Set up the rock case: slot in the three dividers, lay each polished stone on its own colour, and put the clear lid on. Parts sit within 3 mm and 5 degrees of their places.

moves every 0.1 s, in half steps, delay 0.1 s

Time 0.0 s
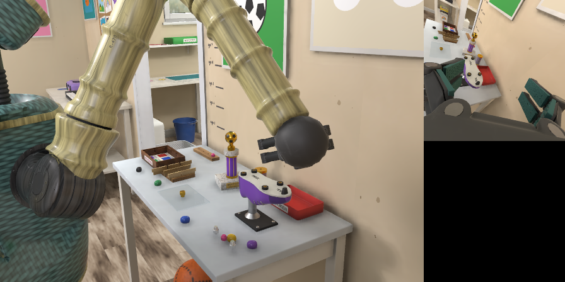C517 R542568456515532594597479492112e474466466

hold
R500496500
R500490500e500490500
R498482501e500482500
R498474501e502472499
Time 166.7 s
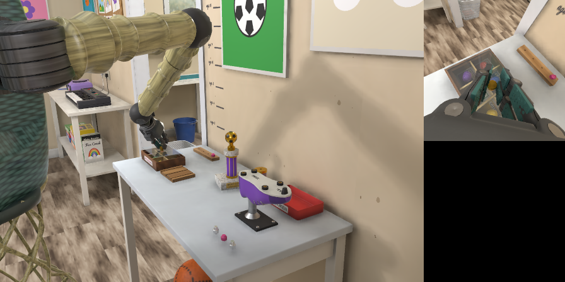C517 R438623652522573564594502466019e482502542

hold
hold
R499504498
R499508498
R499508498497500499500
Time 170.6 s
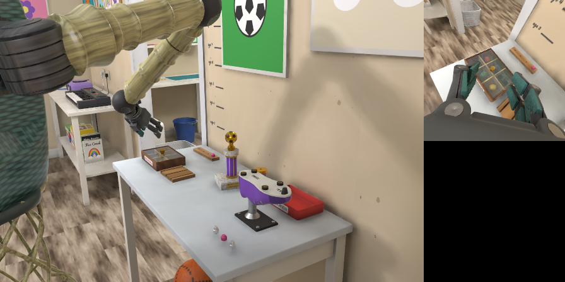C517 R431603630525568569594500466068e490487534

R495498493
hold
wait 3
R496502500
hold
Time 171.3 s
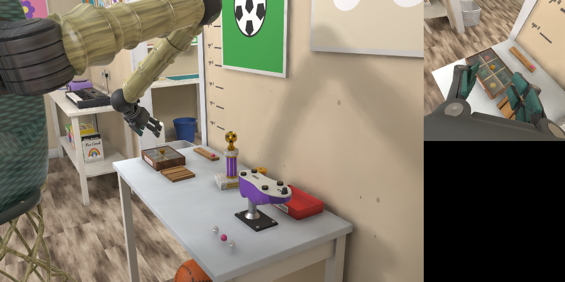C517 R430603629525568569594500466068e490486534

hold
hold
hold
hold
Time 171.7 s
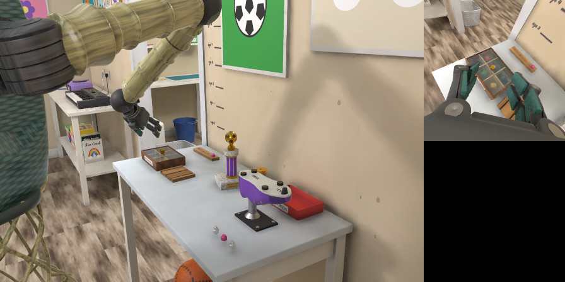C517 R430603629525568569594500466068e490486534

hold
hold
hold
hold
hold
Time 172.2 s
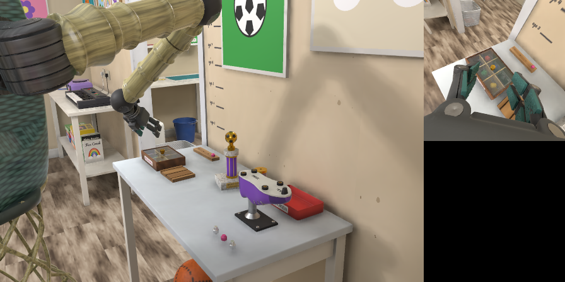C517 R430603629525568569594500466068e490486534

done
